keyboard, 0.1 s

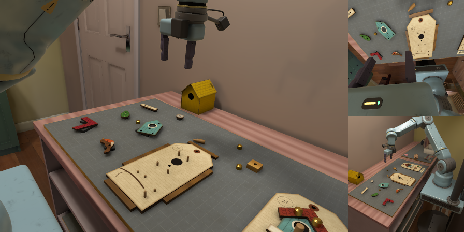R 36 89 512, 0 100 9, 70 7 -71, 72. Base. Camera 332, 3 40 91, 100 -7 0

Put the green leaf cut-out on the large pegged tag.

B 0 27 0.0
